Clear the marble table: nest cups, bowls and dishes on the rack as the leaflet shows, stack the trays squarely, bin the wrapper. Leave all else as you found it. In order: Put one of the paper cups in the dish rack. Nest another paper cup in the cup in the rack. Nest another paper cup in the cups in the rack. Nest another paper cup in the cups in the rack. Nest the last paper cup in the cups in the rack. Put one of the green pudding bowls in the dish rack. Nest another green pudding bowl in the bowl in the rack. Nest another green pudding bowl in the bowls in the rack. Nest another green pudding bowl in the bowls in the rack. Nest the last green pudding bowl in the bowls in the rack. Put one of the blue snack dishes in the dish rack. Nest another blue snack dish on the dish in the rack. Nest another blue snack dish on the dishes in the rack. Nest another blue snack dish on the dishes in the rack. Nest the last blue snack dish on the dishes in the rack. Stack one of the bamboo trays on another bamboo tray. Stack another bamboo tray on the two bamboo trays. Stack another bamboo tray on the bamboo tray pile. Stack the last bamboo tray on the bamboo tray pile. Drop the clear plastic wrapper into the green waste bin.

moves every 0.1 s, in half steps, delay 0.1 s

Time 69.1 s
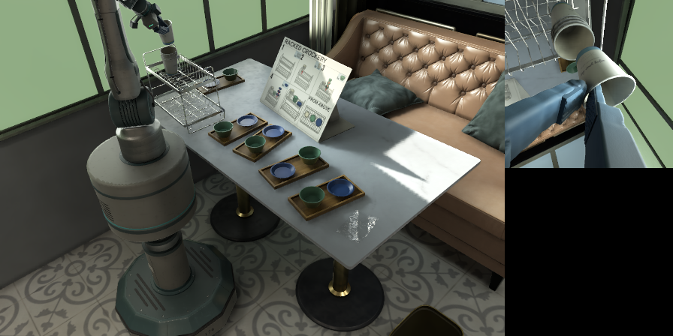C538 R399656682529573561473445579006e390568557

R501496496
hold
hold
R499502496493500502500
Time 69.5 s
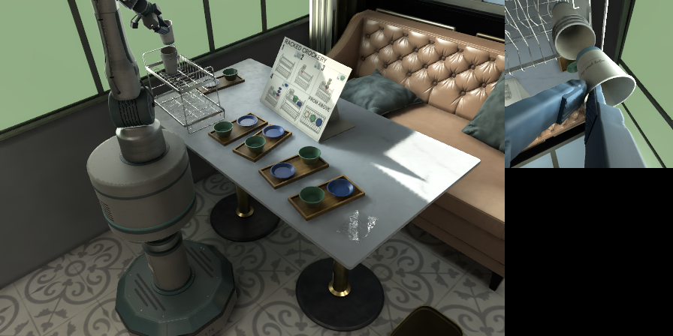C538 R399656682529573561473445579006e390568557

R498508493486500506500
R495518494479500508500
R495530494477500508500
R495550496486500506500
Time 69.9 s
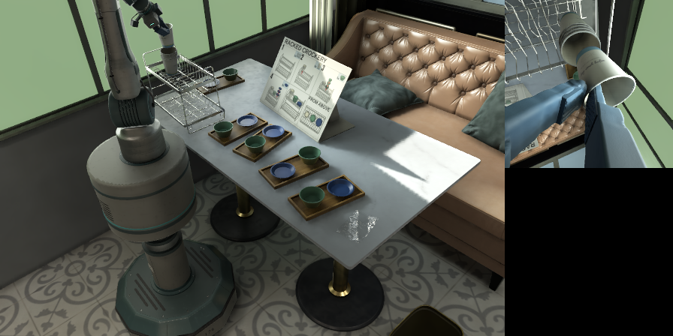C538 R398659681526581552475454585006e390568560

R494566498495500503500
R496568499
R496560501
R495544503499500498500
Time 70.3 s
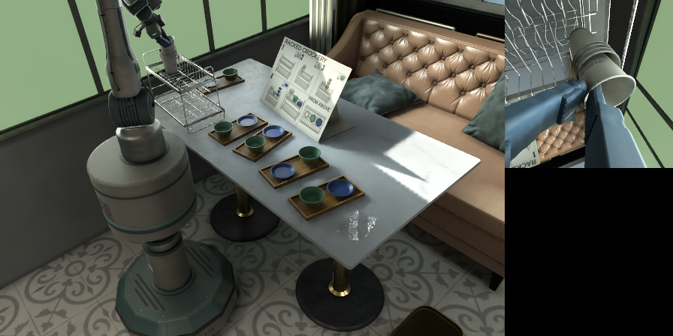C538 R398672682525584548476457587006e389570568

R495528503495500496500
R498514501495500496500
R502510494495500496500
R506504487498500499500
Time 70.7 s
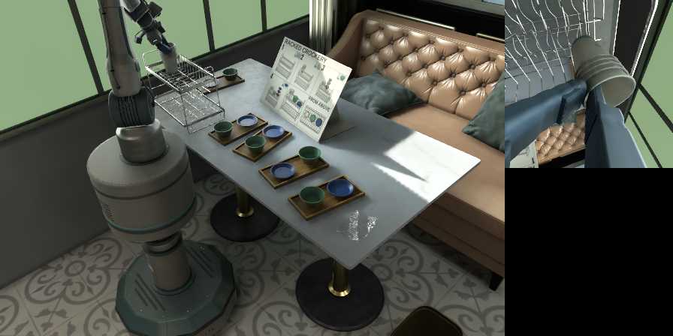C538 R397679683527585546475460588006e388571575

R506502485
R508500488504500501500
R505498491506500502500
R504498493505500504500
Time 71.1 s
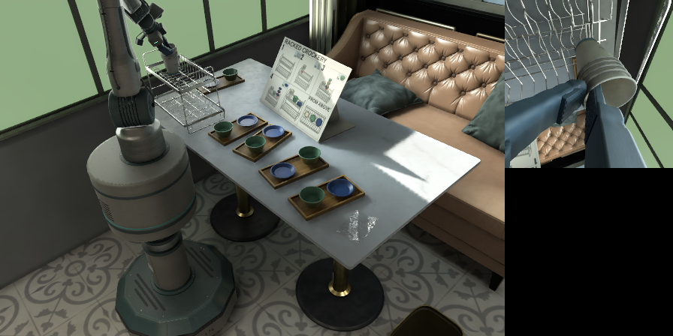C538 R398679681526585547475459588006e389571573

R502500492503500503500
hold
hold
hold
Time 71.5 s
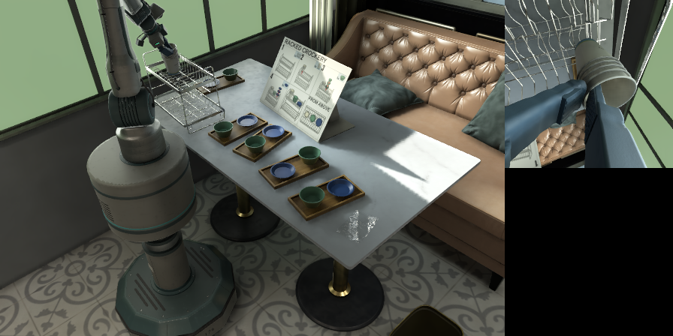C538 R399679680524584549475457587006e389570572

R501498496
hold
R501498496498500499500
R501498498
R501498498498500499500
R501498498498500499500
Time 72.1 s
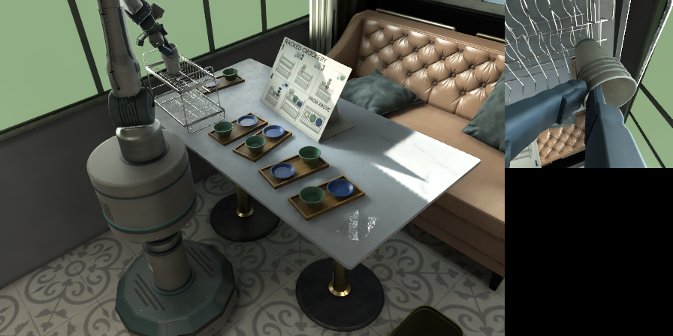C538 R399679680525584548475458587006e389570572

R499498498498500499500
R499498498498500499500
R501496498498500499500
R501496498498500499500
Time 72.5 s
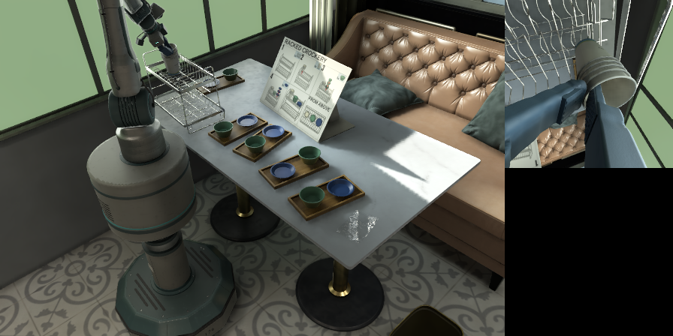C538 R399679680525585547475459588006e389570572

R501498496498500499500
R499498496498500499500
R499498496498500499500
R499496498498500499500
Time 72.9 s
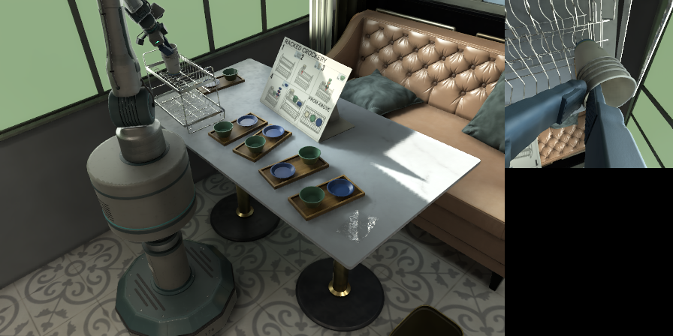C538 R399679680525586545475461588006e389570573

hold
R501496498498500499500
hold
R501498498498500499500
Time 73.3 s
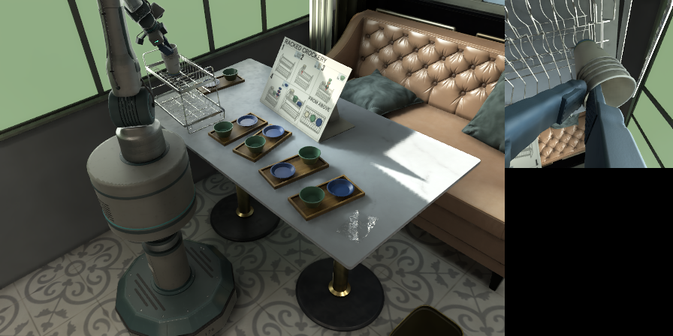C538 R399679680525586544475462589006e389570573

hold
R499498498498500499500
hold
R501496498498500499500
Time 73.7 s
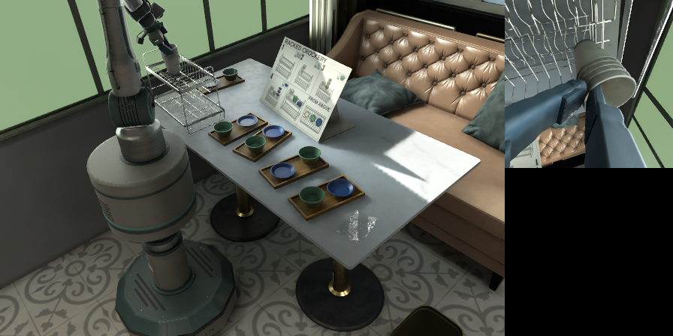C538 R399679680525587543475463590006e389571574

hold
R501498496498500499500
R499498496
R499496498499500498500
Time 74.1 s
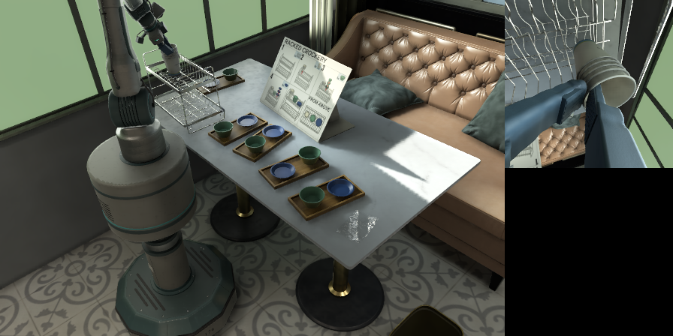C538 R399679680526587542475464590006e389571574

hold
R499496498498500499500
hold
R501498496498500499500
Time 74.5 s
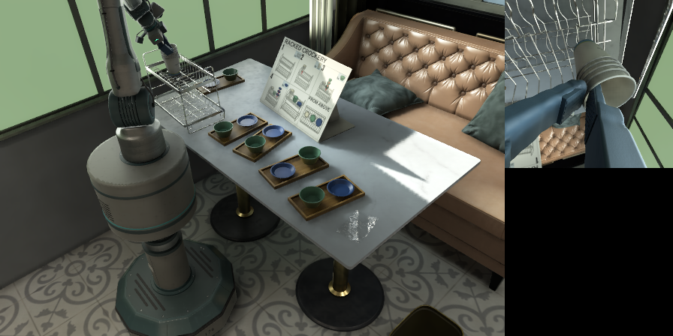C538 R399679680526587541475465590006e389571574

R501498498498500499500
R501496498498500499500
R501496498498500499500
R499496496498500499500
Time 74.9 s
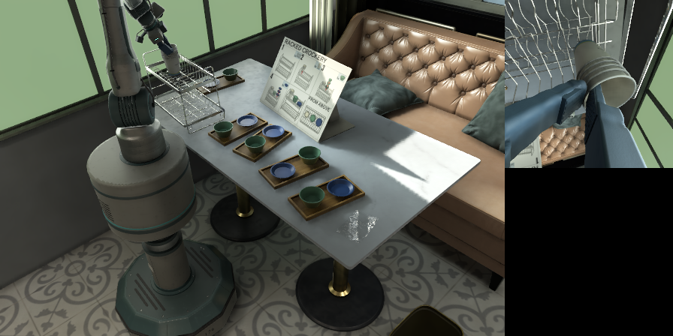C538 R399679680526588539475467591006e389571575

hold
R499498498498500499500
R501498498
R501498498498500499500
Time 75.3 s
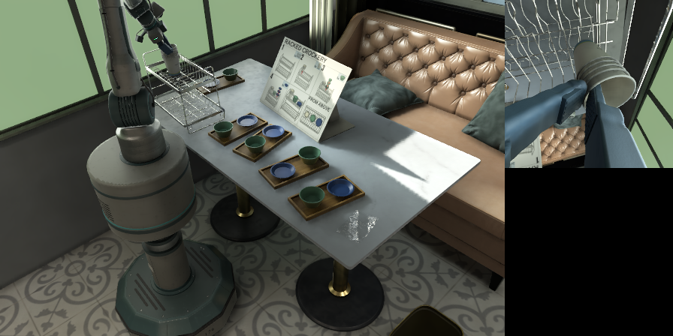C538 R399678680527588538474468591006e389571575

R501496496498500499500
hold
hold
R501498496502500501500
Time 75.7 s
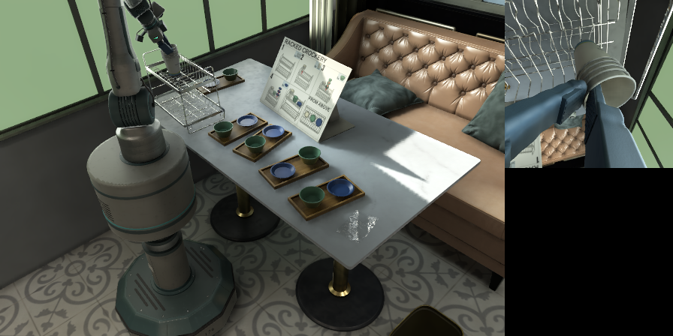C538 R399678680527589537474470592006e389571576

hold
R502498494503500503500
hold
hold
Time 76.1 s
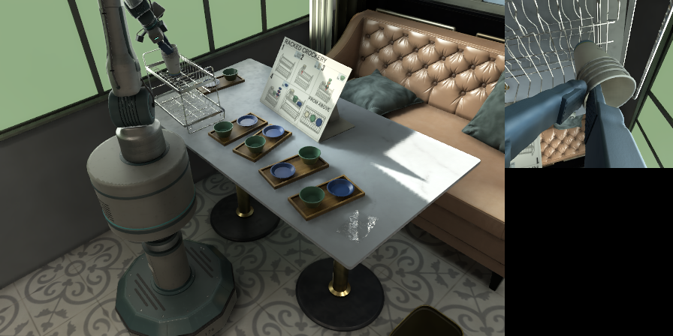C538 R399679680526589538475468591005e389571575

R501500496504500501500
hold
hold
hold
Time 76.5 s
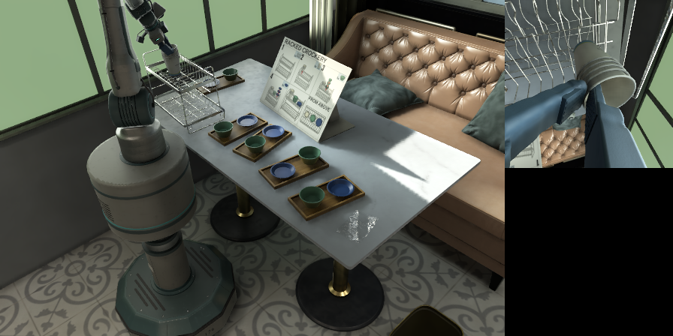C538 R400679679525588540475466591005e389571574

hold
R499498498503500505500
R498500499506500508500
R498500499507500510500
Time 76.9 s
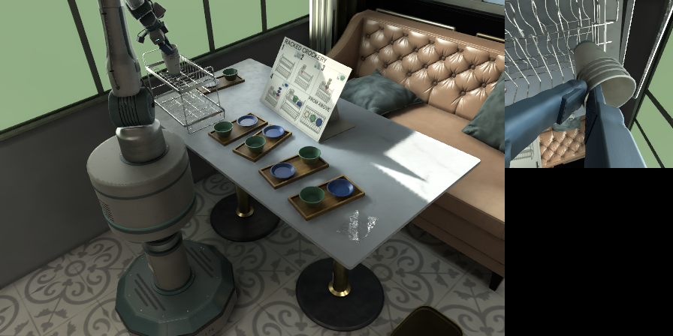C538 R399679679523588541476464590005e389571574

R498500499506500508511
hold
R498498499501500502500
hold
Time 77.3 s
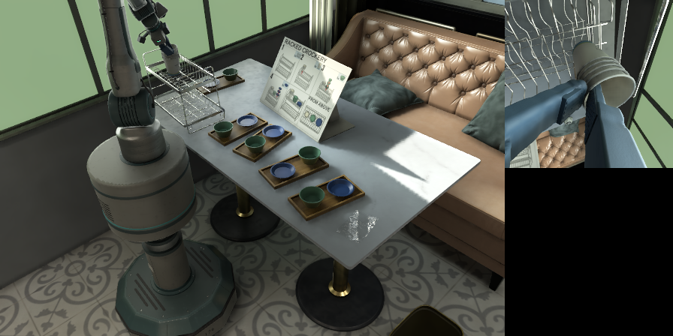C538 R399679680519588544478460589005e390570572

hold
hold
hold
R500498500
R499498502
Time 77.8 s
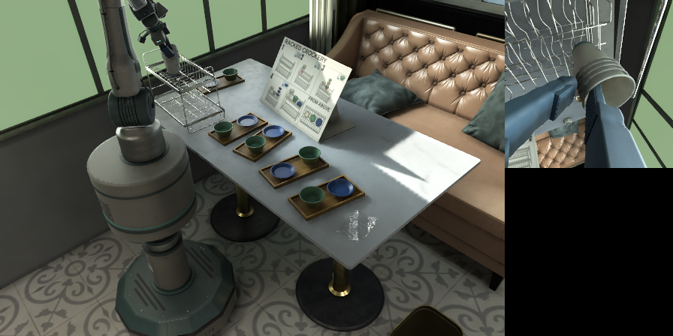C538 R399679680518588544478460589017e390570573

hold
hold
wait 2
R497476497
R495452496
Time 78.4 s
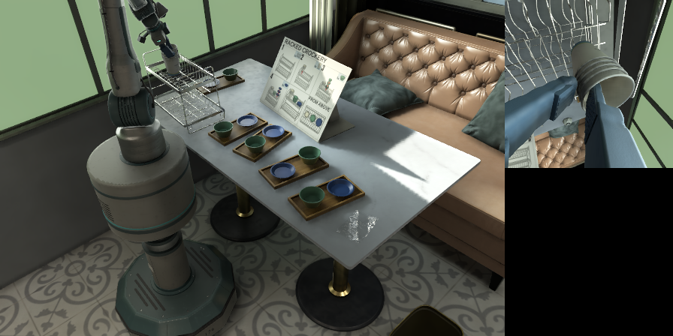C538 R399680680518588544478460589017e390571573

R496436493
R505436485499498502500
R527448458499496504500
R551462432498494506505
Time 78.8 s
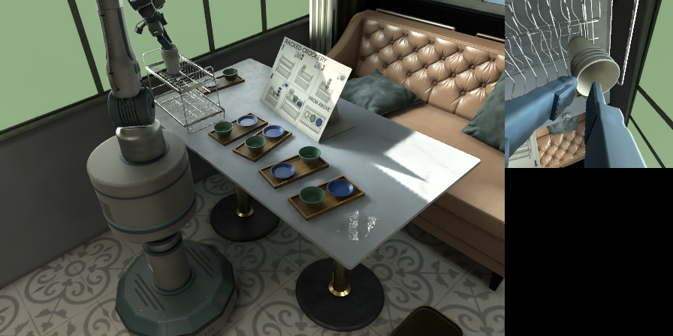C538 R399669679518588544478460589017e390569566

R564476417498492506500
R565486413498492506500
R565496413496492505500
R565502413496492505500
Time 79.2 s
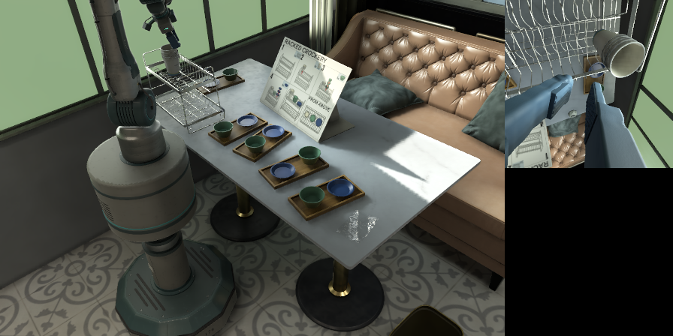C538 R411663664511589544474460588022e391568550

R565508413496492505500
R565512413496492505500
R567520413496492505500
R567526415496492505500
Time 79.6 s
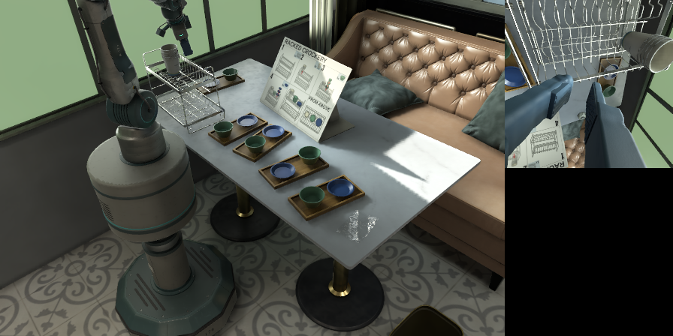C538 R424665646504590543471460587022e386568539

R564534417496492505500
R562540418494492505500
R559550421494492505500
R556560425494490505500
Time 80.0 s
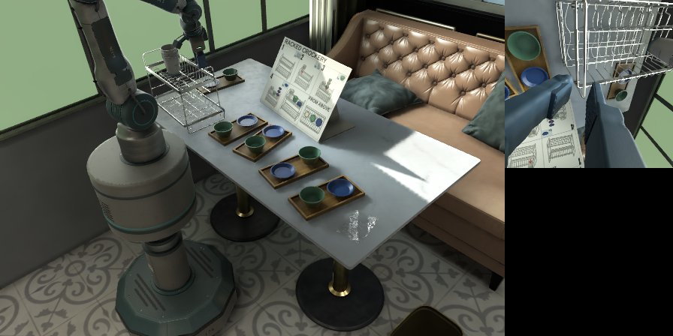C538 R438671629497591542467459585022e383568541

R551568432496490505500
R546576436496492505500
R542586443495492503500
R534592449495492503500
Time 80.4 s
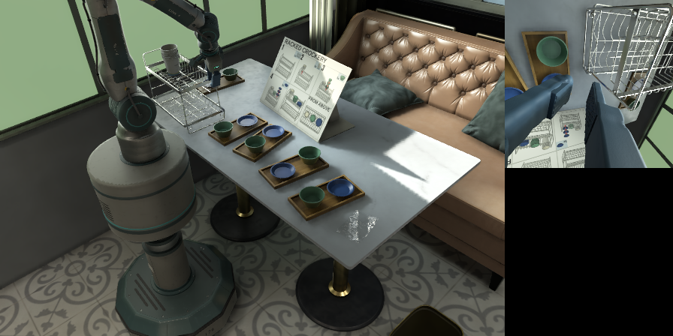C538 R449685615490591541463458583022e393568550

R526598460494492505500
R520602468496490505500
R513604477497490503500
R508598481497492503500
